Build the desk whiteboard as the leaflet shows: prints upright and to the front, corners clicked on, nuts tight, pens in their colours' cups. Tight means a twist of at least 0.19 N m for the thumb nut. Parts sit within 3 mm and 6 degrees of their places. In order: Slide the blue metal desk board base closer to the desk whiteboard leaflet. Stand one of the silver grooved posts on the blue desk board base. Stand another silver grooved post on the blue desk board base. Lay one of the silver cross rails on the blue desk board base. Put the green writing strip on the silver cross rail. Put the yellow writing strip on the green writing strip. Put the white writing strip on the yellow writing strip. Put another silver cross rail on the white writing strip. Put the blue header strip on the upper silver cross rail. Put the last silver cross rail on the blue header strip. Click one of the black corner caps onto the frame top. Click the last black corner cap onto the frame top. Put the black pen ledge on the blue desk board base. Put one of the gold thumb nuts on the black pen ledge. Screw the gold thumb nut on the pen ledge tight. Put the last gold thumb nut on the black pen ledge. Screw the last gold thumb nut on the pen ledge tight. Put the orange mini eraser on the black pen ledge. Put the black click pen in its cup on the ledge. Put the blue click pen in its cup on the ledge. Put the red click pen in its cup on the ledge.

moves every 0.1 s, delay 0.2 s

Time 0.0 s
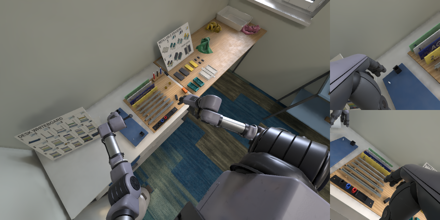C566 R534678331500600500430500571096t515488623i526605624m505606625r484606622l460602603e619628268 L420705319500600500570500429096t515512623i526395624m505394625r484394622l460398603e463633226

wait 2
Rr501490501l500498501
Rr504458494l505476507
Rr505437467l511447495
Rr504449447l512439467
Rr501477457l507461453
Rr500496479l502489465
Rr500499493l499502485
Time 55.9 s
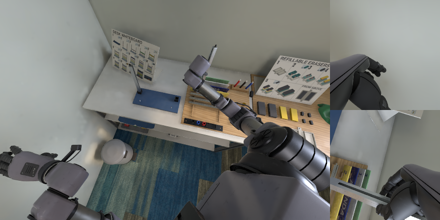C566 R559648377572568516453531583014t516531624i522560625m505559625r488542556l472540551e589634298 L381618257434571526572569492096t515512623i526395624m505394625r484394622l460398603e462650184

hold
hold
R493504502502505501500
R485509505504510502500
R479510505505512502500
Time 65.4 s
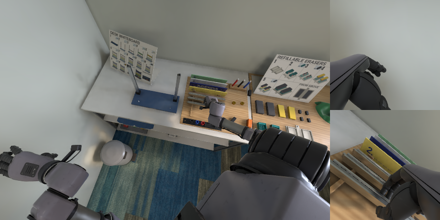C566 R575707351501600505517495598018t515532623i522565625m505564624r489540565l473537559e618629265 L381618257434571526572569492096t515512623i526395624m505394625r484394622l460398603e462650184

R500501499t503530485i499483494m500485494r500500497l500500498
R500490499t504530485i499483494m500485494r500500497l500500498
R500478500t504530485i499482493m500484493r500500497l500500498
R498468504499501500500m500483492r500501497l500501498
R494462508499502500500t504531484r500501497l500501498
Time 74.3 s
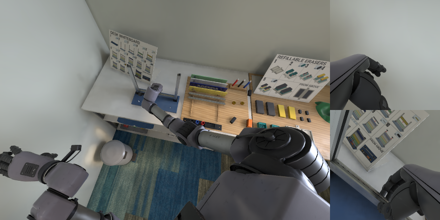C566 R481700373502600507515492599010t516536622i522562624m505561624r488543555l472540551e526641281 L381617257434571526572569492096t515512623i526395624m505394625r484394622l460398603e462650184

R500498500t500499500i500501500m500501500
R500490500
R501481501m500500499
R504473503501502502500
R509466507501505504500t500498500i500503500m500503500
R515457513501507506500t500493501i500505501m500505501r500498505l500499504
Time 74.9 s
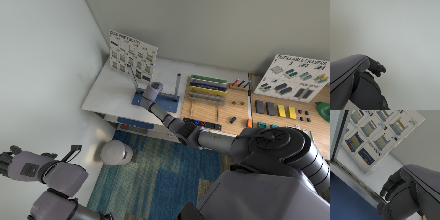C566 R481694373502600508515492599013t516535623i522563624m505562624r488543555l472540551e527641281 L381617257434571526572569492096t515512623i526395624m505394625r484394622l460398603e462650184

R519449519502507508500r500499505l501497505
R522445526503504509500t499494501m500503501r500500506l501498506
R524449529503500509500i500500501r500499505l500499505
R529453533503496508500i500499500m500501501r500499505
R535459533503494507500m500501501r500498504l500500502
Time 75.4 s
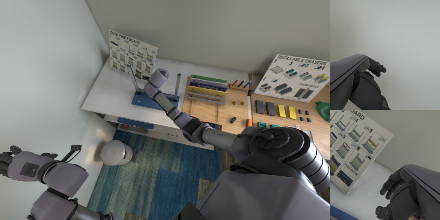C566 R490669382489599512525491596025t515528624i522568625m505567625r488542561l473538556e533642285 L381617257434571526572569492096t515512623i526395624m505394625r484394622l460398603e462650184

R542469530501493505500m500500501l500500501
R544480523499493503500t500499501
R544489516497494501500t500500501m500499500
R542497510496495500500
R549506506494496497500
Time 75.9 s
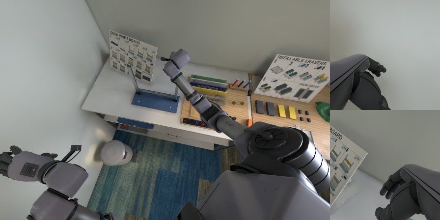C566 R512652398478597511514492599026t515526625i522567625m505567626r489540566l473538559e561636303 L381618257435571526572569492096t515512623i526395624m505394625r484394622l460398603e462650184

R557512505493498495500t500501500m500499500
R561517505493500494500
R559521506494502493500t500501500i500499500
R559526508495504492500
R556527510497504492500
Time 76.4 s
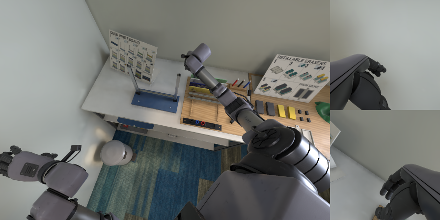C566 R541659401487599499512503599024t515527625i522566625m505566626r489540566l473538559e588627308 L381617257435571526572569492096t515512623i526395624m505394625r484394622l460398603e462650184

R555529513500504493500
R555531515502504494500t500501500m500499500
R553533515503503494500
R552534513504501495500i500499500
R544529510504499498500
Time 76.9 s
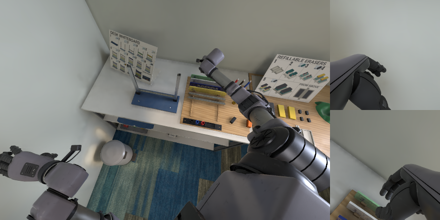C566 R568673407497600498518502598023t515528625i522566625m505566626r489540566l473538559e597622307 L381617257434571526572569492096t515512623i526395624m505394625r484394622l460398603e462650184

R536526507503498499500
R524528505
R513533502502499500500
R503534501
R500533500
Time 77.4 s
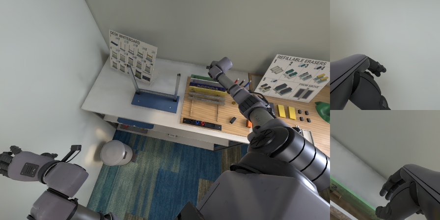C566 R588689412500600502517498599022t515528625i522565625m505565626r489540566l473538559e597623307 L381618257434571526572569492096t515512623i526395624m505394625r484394622l460398603e462650184

R498525500
R498516500
R499508500
hold
hold
